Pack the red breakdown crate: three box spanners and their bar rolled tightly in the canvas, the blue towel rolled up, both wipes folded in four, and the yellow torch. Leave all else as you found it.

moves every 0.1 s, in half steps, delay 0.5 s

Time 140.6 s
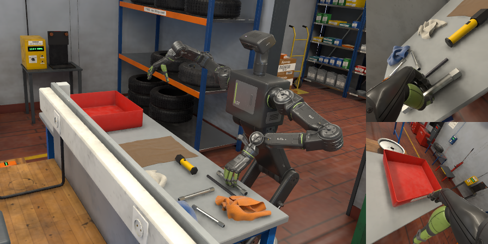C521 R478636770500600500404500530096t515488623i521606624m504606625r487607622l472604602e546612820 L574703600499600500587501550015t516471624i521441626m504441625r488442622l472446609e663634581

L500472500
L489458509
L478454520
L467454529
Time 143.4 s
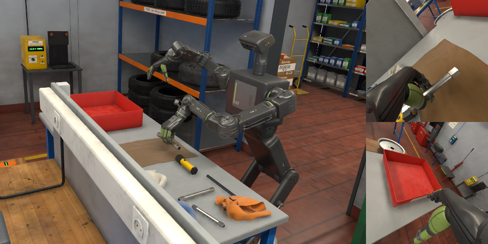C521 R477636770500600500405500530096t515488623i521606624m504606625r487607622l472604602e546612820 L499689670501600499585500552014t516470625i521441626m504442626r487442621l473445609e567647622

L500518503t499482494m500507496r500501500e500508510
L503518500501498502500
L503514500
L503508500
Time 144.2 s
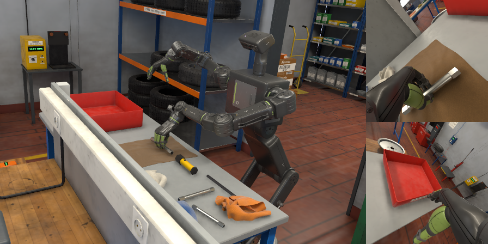C521 R478636770500600500404500530096t515488623i521606624m504606625r487607622l472604602e546612820 L491701678500600500585500552014t515470625i521441626m504442625r487442622l473445609e564649634

L503498497t499486496i500507498m501506498
Lt500495499i500503499m500502499r500501500
Lt500501500i500499500m500499500r500499500l500499500
Lt500503500i500497500m500497500r500497500l500496500
Lt500505500i500495500m500495500r500496500l500494500
Lt500506500i500491500m500491500r500491500l500487500
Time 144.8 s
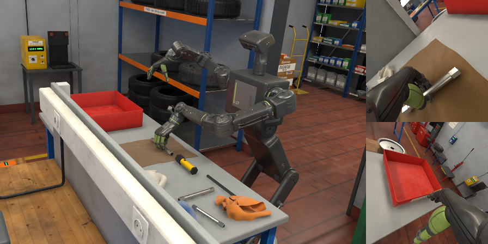C521 R478636770500600500405500530096t515488623i521606624m504606625r487607622l472604602e546612820 L491702678500600500585500553014t515470625i521441626m504442625r487442622l473445609e564650634

Lt500502500i500494500m500493500r500492500
Ll500491500
Lt500498500
Ll500498500
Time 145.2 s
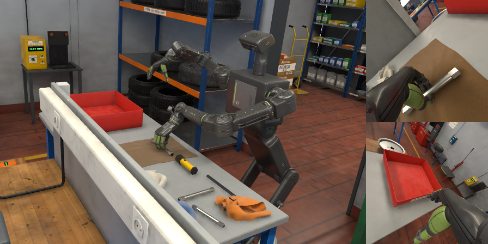C521 R478636770500600500404500530096t515488623i521606624m504606625r487607622l472604602e546612820 L491702678500600500585500553019t515473625i521439626m504440625r487440622l473443609e564650634

hold
hold
hold
hold
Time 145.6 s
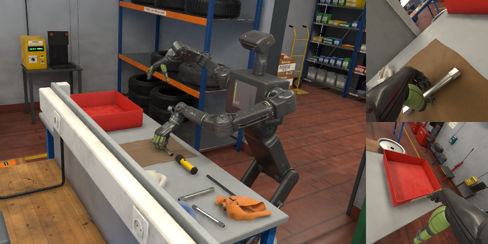C521 R478636770500600500404500530096t515488623i521606624m504606625r487607622l472604602e546612820 L491702678500600500585500553029t515476625i521432626m504432625r487432622l473431609e564650634

L504496499
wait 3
L504478499
L506460495500502500500
L510450481500506500500
L518452468500510500500
L523454455500514500500
L527458444500518500500e523476433
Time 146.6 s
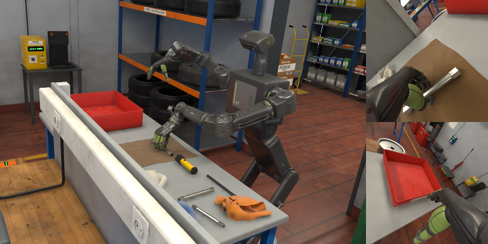C521 R478636770500600500404500530096t515488623i521606624m504606625r487607622l472604602e546612820 L491702678500600500585500553028t515475625i521432626m504432625r487432622l473430609e564650634

L529464435500524500500e534474421
L533472429500528500500l500499500
L533480424500530500500
L534488421502532499500r500499500
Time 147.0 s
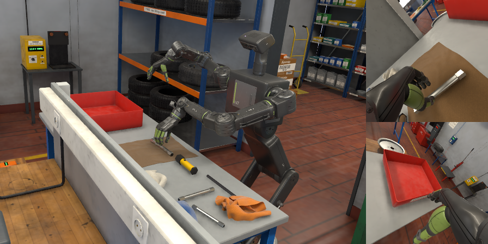C521 R478636770500600500404500530096t515488623i521606624m504606625r487607622l472604602e546612820 L493693675500600500587500549028t515475625i521432626m504432625r487432622l473430609e565646627

L534494421502532499500
L534498421500534500500i500499500m500499500
L534498421500534500500
L532498419500534500500e569486449
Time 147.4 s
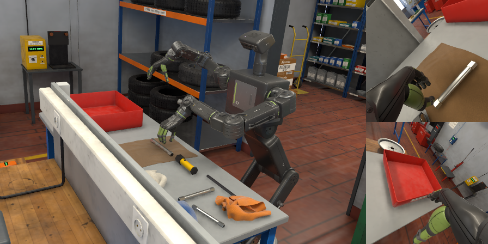C521 R478636770500600500404500530096t515488623i521606624m504606625r487607622l472604602e546612820 L499685661499600500594501533028t515475625i521432626m504432625r487432622l473430609e572642610

L532498419500534500500e567482456
Re496504498 L534498418500536500500t500501500l500499500
L534498418500536500500
L532500419500536500500
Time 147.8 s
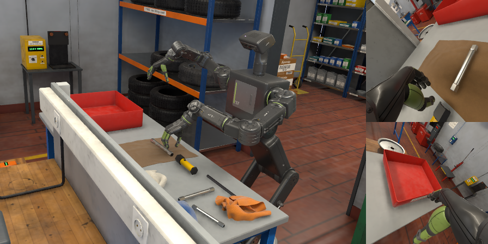C521 R478636770500600500404500530096t515488623i521606624m504606625r487607622l472604602e546612820 L506684644500600500600500509028t515475625i521432626m504432625r487431622l473429609e587641594

L532500419500534500500
L534498418500534500500i500499500m500499500r500499500l500499500
L534498418500536500500
L532498422500536500500t500501500
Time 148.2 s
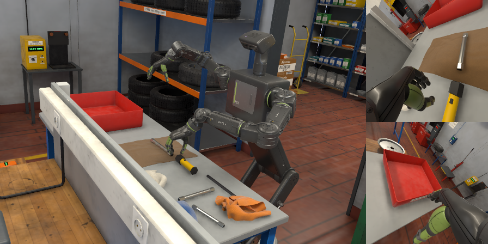C521 R478636770500600500405500530096t515488623i521606624m504606625r487607622l472604602e546612820 L513684626500600500598500483029t515475625i521431626m504431625r487431622l473429609e603638584

L534500421500536500500
L532500422500536500500r500499500
L533502424498534501500
L533508429498530501500
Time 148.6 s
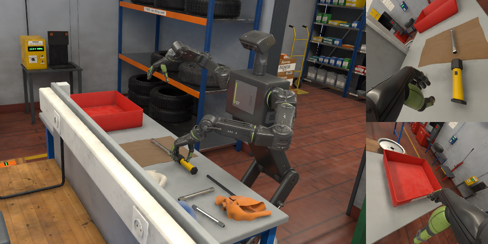C521 R478636770500600500404500530096t515488623i521606624m504606625r487607622l472604602e546612820 L520684609500600500591500458030t515476625i521431626m504431625r487431622l473428609e614637580

L531516436499526498500
L527522444499522498500
L523528455500516500500e487498503
L521534465500512500500e491504505
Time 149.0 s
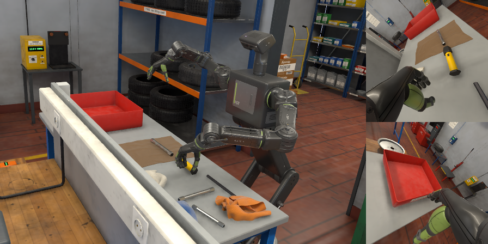C521 R478636770500600500404500530096t515488623i521606624m504606625r487607622l472604602e546612820 L527684591500600501576501435031t515476625i521430626m504430625r487430622l472428609e617638579

L514536476497508500500
L508536488
L506522495
hold
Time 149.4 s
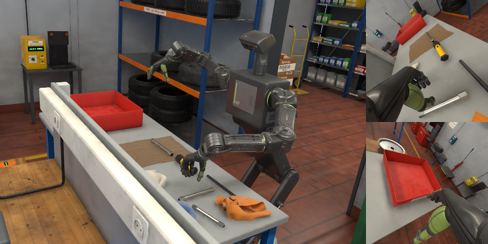C521 R478636770500600500405500530096t515488623i521606624m504606625r487607622l472604602e546612820 L533687577500600500562500421031t515476625i521430626m504430625r487429622l472428609e615639580

hold
hold
L500506500
L500516500
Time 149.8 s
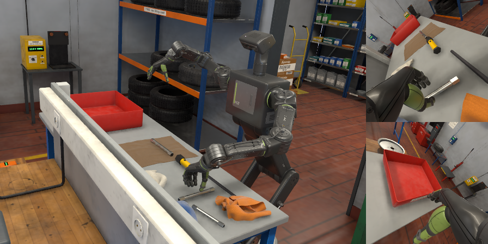C521 R478636770500600500404500530096t515488623i521606624m504606625r487607622l472604602e546613820 L536695572500600500557500418031t515476625i521430626m504430625r487429622l472428609e613641581

L501520502
L501518502
L501518502
L501518502
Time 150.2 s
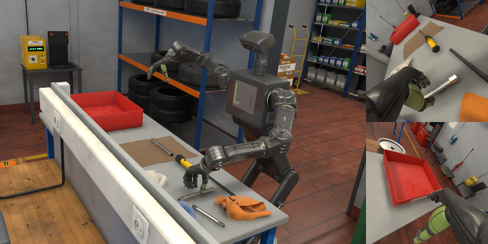C521 R478636770500600500404500530096t515488623i521606624m504606625r487607622l472604602e546613820 L536696571500600500557500418031t515476625i521430626m504430625r487429622l472428609e613642581

L501510502
hold
Lt500493500i500507500m500505500r500505500l500505500
hold
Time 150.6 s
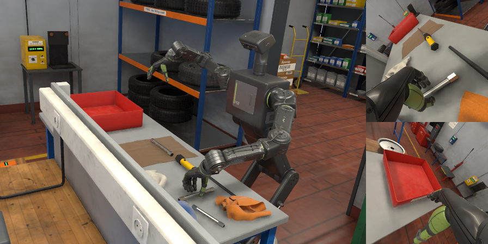C521 R478636770500600500404500530096t515488623i521606624m504606625r487607622l472604602e546613820 L536701572500600500557500418031t515476625i521430626m504430625r487429622l472428609e612644582

Lm500505500r500505500l500505500
Lt500494500i500507500m500505500r500506500l500506500
Lt500494500i500507500m500505500r500505500
Lt500494500i500507500m500505500r500506500l500506500
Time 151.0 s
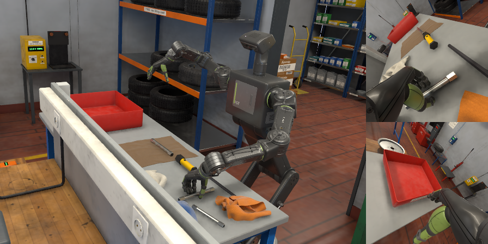C521 R478636770500600500404500530096t515488623i521606624m504606625r487607622l472604602e546613820 L536703572500600500557500418031t515476625i521430626m504430625r487429622l472428609e612645582

Lt500499499i500503499m500505500r500506500l500506500
Lm500505500r500506500l500506500
Lt500493498i500506498m500501499r500508500l500507500
Lt501485496i500509498m500501499r501502499
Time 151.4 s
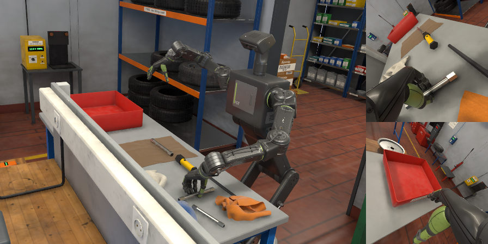C521 R478636770500600500405500530096t515488623i521606624m504606625r487607622l472604602e546613820 L536703572500600500557500418018t515470625i521438626m504436625r487435622l472434609e612645582

Lt502478493i499511497m500502498r501503499
Lt502476492i499512496m501503498r501504498
Lt501478493r500503499
Lt501479493
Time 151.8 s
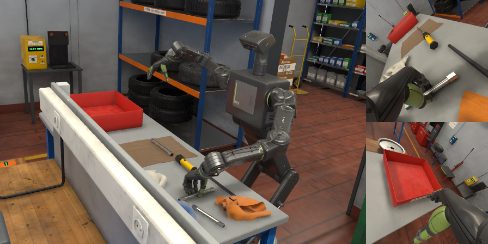C521 R478636770500600500404500530096t515488623i521606624m504606625r487607622l472604602e546613820 L536703572500600500557500418013t515469625i521441626m504442626r487442622l472442610e612645582

Lm500503499
hold
hold
L501484502
